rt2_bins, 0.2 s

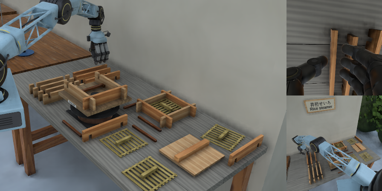R 708 662 101, 3 -10 -99, 26 -96 11, 26, tips 0 -26 176, 30 23 179, 0 23 178, -30 23 178. Base. Camera 79 -1117 847, 42 78 -46, 89 -44 6

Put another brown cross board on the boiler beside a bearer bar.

0 123 126 124 128 128 128 211 128 128 128 128 128 128 128 128 128 128 128 128 128 128 128
